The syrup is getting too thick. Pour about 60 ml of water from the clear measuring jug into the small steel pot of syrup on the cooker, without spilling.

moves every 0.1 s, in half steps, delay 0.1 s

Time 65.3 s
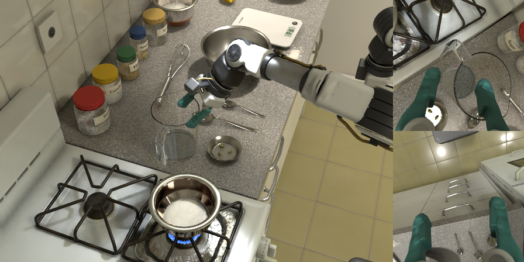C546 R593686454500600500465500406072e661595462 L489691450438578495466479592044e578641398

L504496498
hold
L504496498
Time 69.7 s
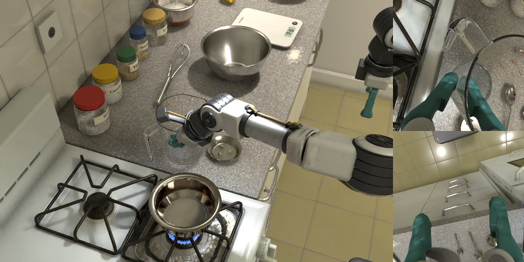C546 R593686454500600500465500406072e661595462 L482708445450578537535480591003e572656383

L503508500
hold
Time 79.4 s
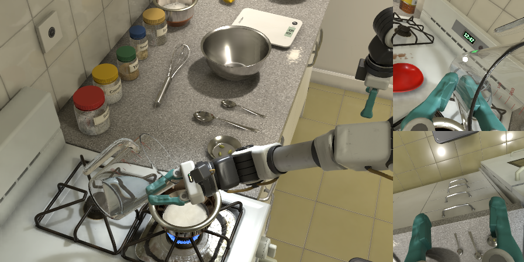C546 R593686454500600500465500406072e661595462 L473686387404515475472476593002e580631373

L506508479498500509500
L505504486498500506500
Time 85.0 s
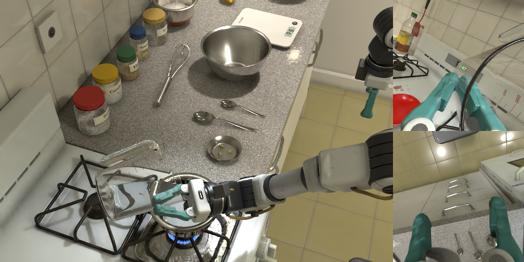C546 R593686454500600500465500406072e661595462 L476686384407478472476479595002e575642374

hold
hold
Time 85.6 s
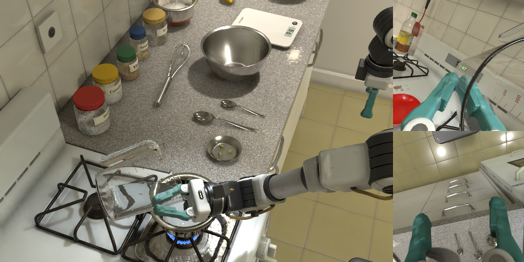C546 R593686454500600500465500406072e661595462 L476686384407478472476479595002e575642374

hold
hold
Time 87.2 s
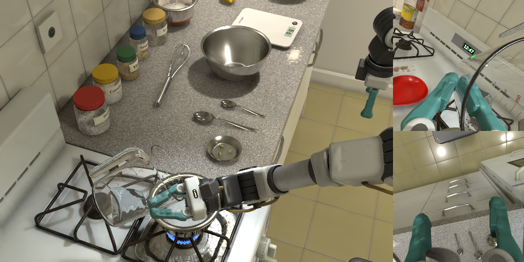C546 R593686454500600500465500406072e661595462 L474688383403504474474477594002e578636371

hold
hold
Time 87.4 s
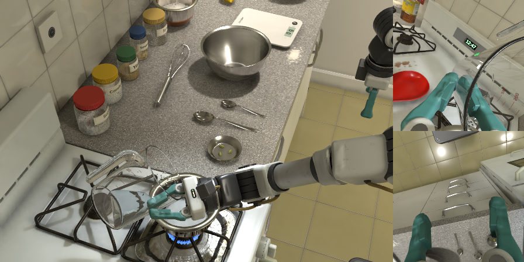C546 R593686454500600500465500406072e661595462 L474689383404508475474477594002e579634370

L502496501502500501500
hold
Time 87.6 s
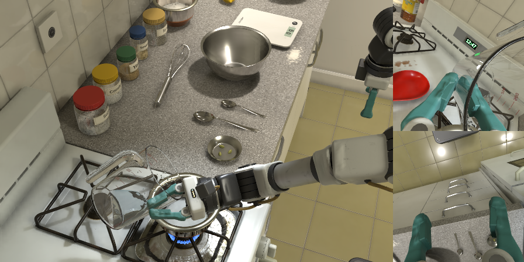C546 R593686454500600500465500406072e661595462 L474689383404509475474477594002e579634370

hold
L504496501
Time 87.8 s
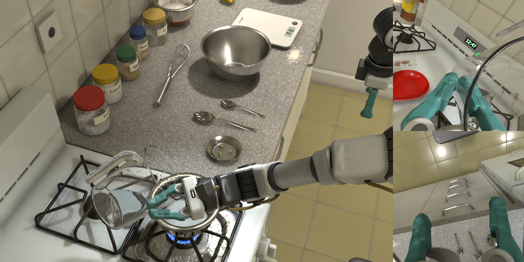C546 R593686454500600500465500406072e661595462 L473689383404509475474476594002e579634370

hold
hold
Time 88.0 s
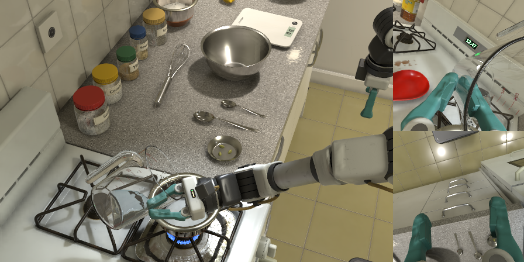C546 R593686454500600500465500406072e661595462 L473689383404509475474476594002e579634370

hold
hold
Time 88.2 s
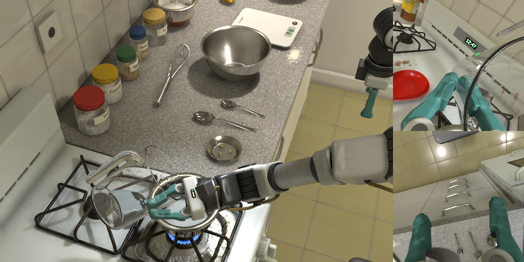C546 R593686454500600500465500406072e661595462 L473689383404509475474476594002e579634370

hold
hold
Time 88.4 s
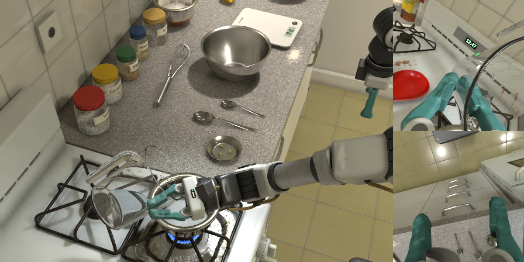C546 R593686454500600500465500406072e661595462 L473689383404509475474476594002e579634370

hold
L503492510501500498500
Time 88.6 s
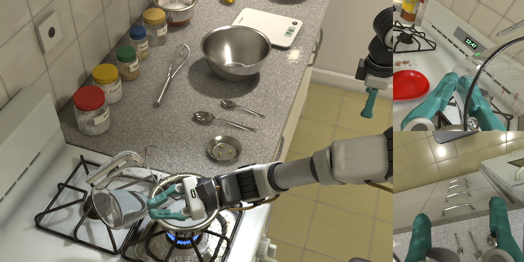C546 R593686454500600500465500406072e661595462 L473689383404509475474476594002e579634370

L500486520502500497500
L499478537504500491500
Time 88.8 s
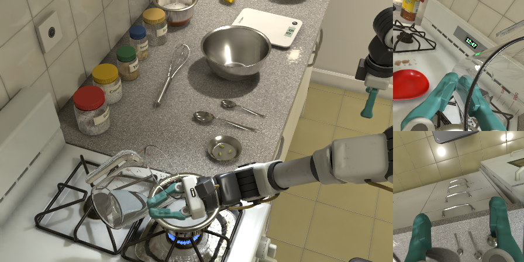C546 R593686454500600500465500406072e661595462 L473688384404510475473476593002e579634370

L502472554507498485500
L507468570508498476500
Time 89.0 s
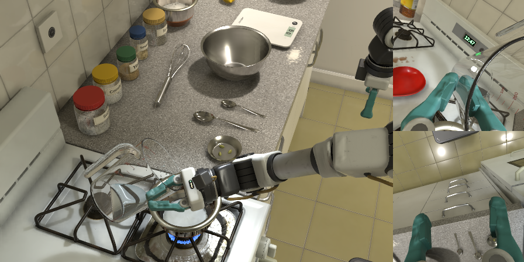C546 R593686454500600500465500406072e661595462 L473687388404514475472476593002e579633372

L511468581510498470500
L515472582511498468500
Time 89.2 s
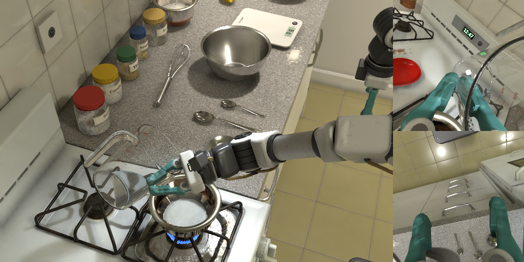C546 R593686454500600500465500406072e661595462 L473684395406524475469477592002e580630375

L521480581513498467500
L523486578513498467500
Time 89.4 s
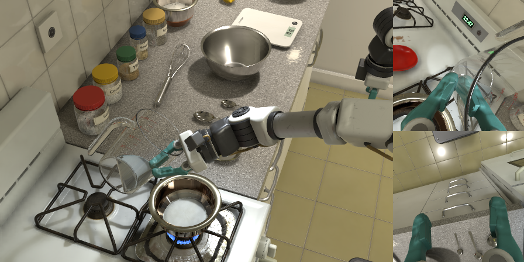C546 R593686454500600500465500406072e661595462 L475681404410536475465477591002e581628378

L526492578514498465500
L530500573514498465500
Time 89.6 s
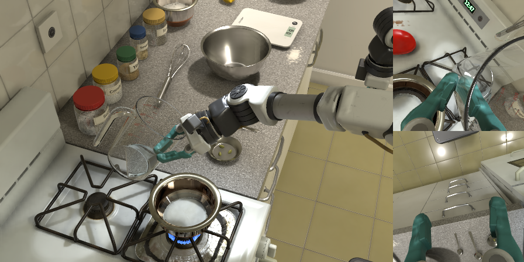C546 R593686454500600500465500406072e661595462 L477680412416548476462478590002e582627381

L531504574514498465500
L534512571513498467500
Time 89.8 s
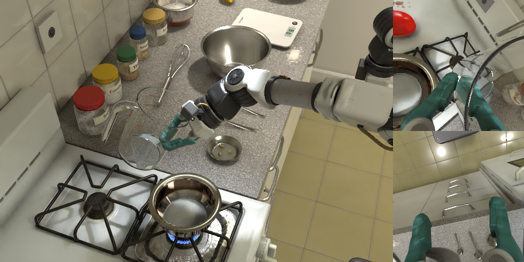C546 R593686454500600500465500406072e661595462 L480681419423560478458479588002e581629384

L535518572513498467500
L538530572511498466500
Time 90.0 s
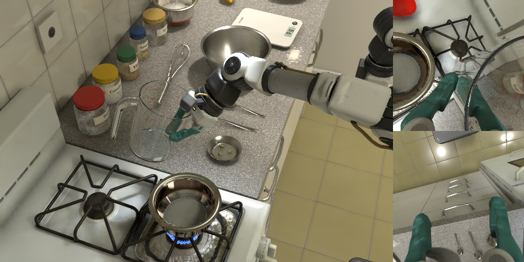C546 R593686454500600500465500406072e661595462 L483682427431570480455480587002e580632387

L539542570511498466500
L538560566512498471500
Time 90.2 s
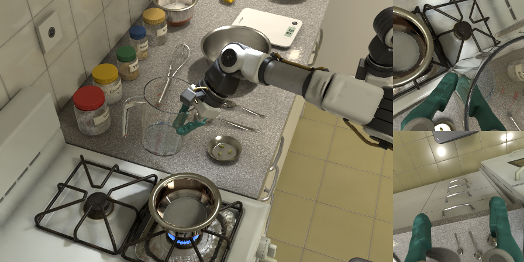C546 R593686454500600500465500406072e661595462 L487686434441579482452483586002e578636392

L535572559510498477500
L529582545507500485500
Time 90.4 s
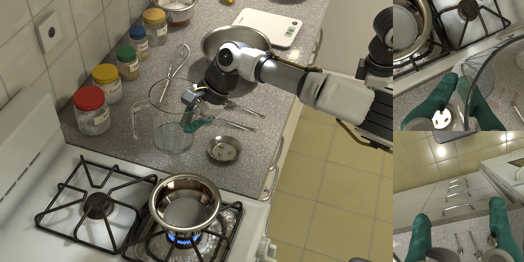C546 R593686454500600500465500406072e661595462 L490693440450585485450485585002e578641397

L521584531503500492500
L512572517
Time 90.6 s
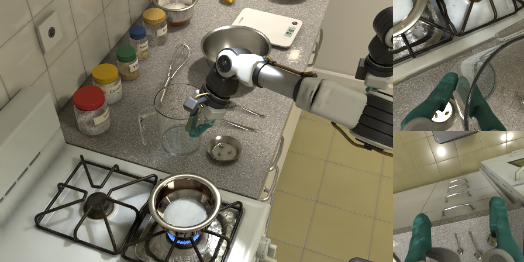C546 R593686454500600500465500406072e661595462 L493702445454588487449486585002e577647401

L508556509
L506538502
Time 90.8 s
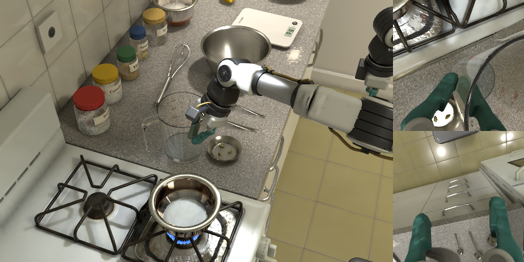C546 R593686454500600500465500406072e661595462 L493709446454588487448486585002e577651403

L504524501
L504510501
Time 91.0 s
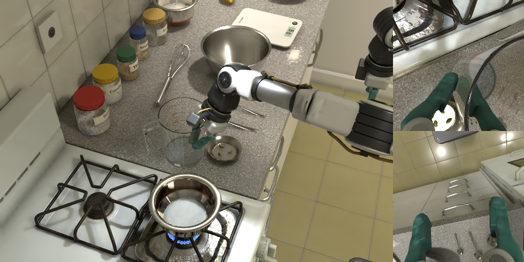C546 R593686454500600500465500406072e662595462 L494713447454588487449486585002e577653403

hold
hold
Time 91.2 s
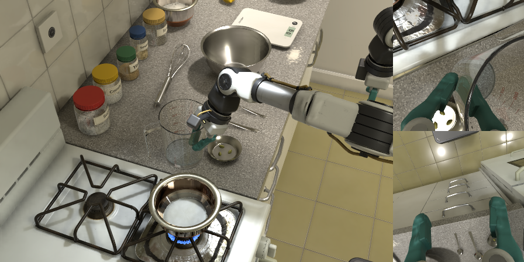C546 R593686454500600500465500406072e661595462 L494714447454588487449486585002e577654403

hold
L503500500501500498538
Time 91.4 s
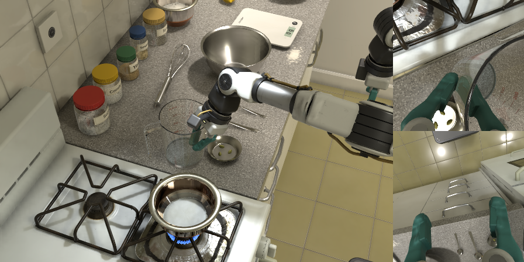C546 R593686454500600500465500406072e661595462 L494714447454588487449486585002e577654403

hold
hold
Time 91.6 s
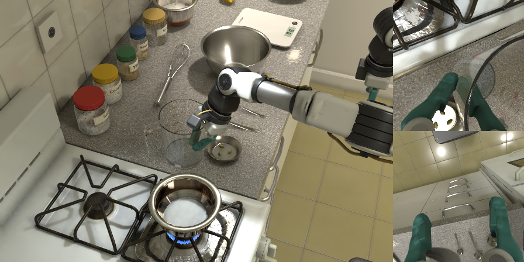C546 R593686454500600500465500406072e661595462 L494714447454588487449486585002e577654403

hold
hold
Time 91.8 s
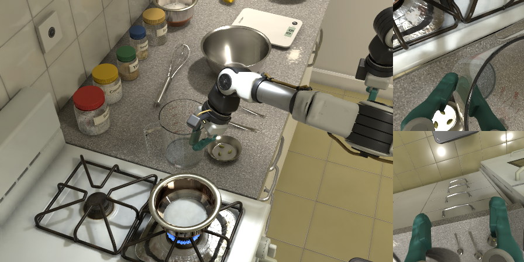C546 R593686454500600500465500406072e661595462 L494714447455588487449486585002e577654404

hold
L501498498
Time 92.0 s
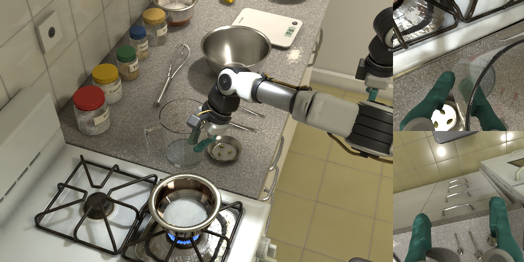C546 R593686454500600500465500406072e661595462 L494714447455588487449486585021e577654404

hold
hold
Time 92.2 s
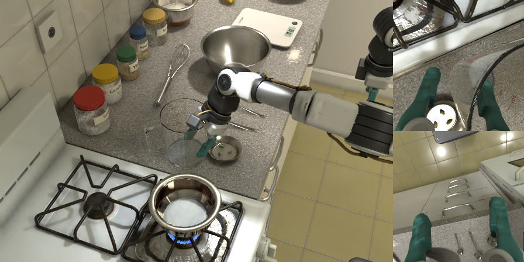C546 R593686454500600500465500406072e661595462 L494714447455588487449486585044e577654404

hold
L504496498
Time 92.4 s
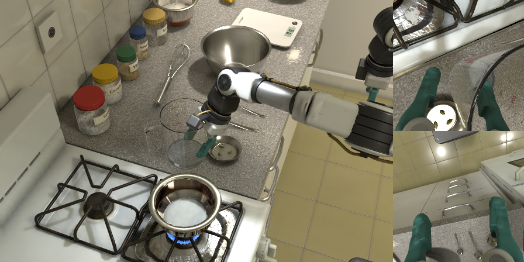C546 R593686454500600500465500406072e661595462 L494714447455588487449486585044e577654404

L506490499
L507482500
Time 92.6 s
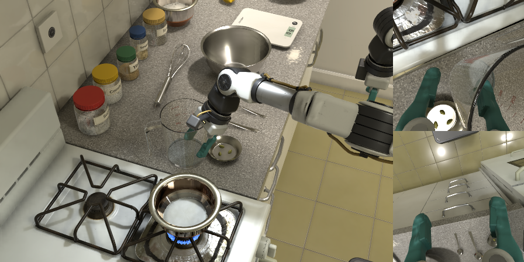C546 R593686454500600500465500406072e661595462 L494714447455588487449486585044e577654403

L512468501
L514452501
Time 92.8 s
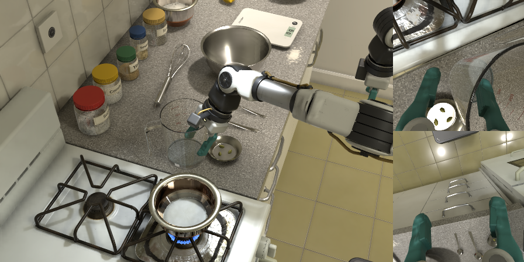C546 R593686454500600500465500406072e661595462 L494712447455588487449486585044e577653403

L520436500
L521424499
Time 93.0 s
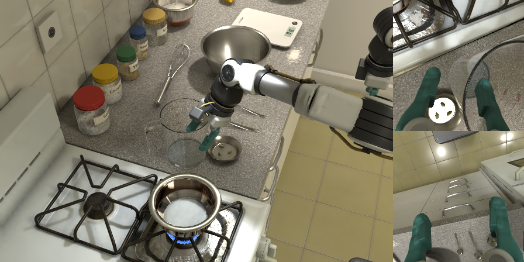C546 R593686454500600500465500406072e661595462 L496707447454588487449486585044e577650402

L522414491503502502500
L520414480508502506500
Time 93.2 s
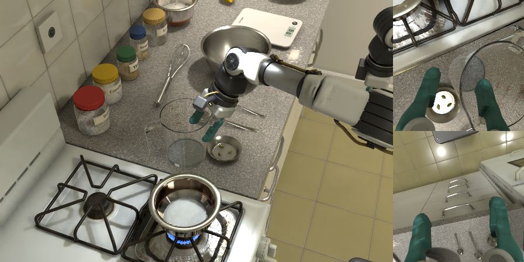C546 R593686454500600500465500406072e661595462 L498699447454588487449485585044e577644400

L521422463510502507500
L519436452510502507500
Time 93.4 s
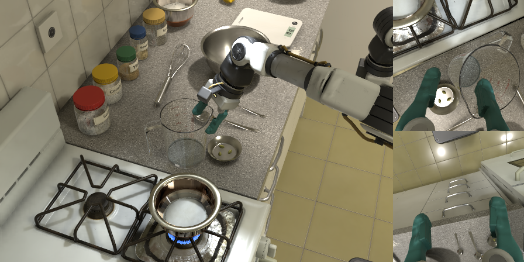C546 R593686454500600500465500406072e661595462 L500690445452587491450481585044e579637395

L519454449508502506500
L518470453
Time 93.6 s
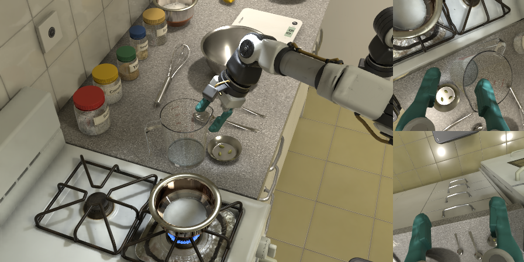C546 R593686454500600500465500406072e661595462 L501685439449586494451477584044e581630387

L514482465
L509490479501500498500
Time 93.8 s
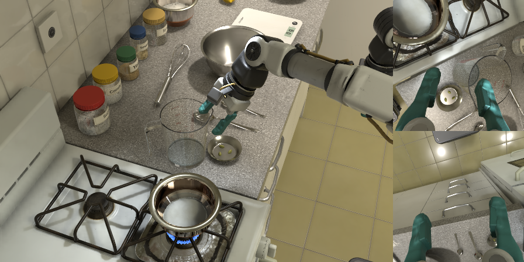C546 R593686454500600500465500406072e661595462 L503682435448585495452476584044e583625382

L506496489
hold
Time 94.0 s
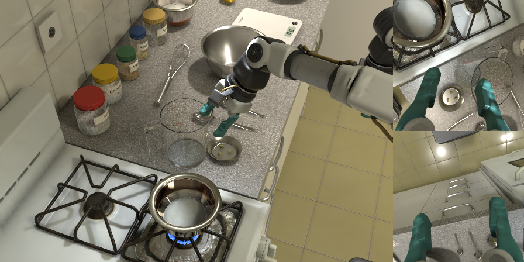C546 R593686454500600500465500406072e661595462 L503681433449586495452476584044e584624380

hold
hold
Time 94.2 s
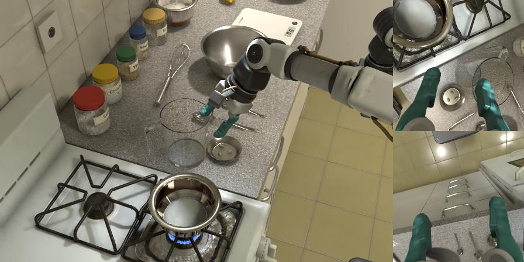C546 R593686454500600500465500406072e661595462 L503682433449586495452476584044e584624379

hold
hold
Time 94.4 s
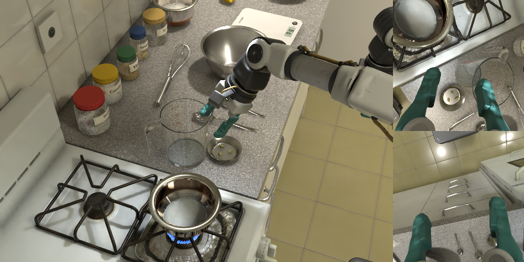C546 R593686454500600500465500406072e661595462 L504682433449586495452476584044e584624379

hold
hold
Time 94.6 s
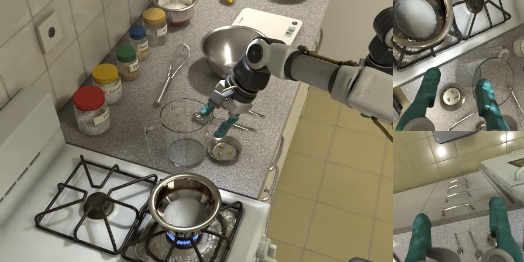C546 R593686454500600500465500406072e661595462 L504682433449586495452476584044e584624379

hold
hold
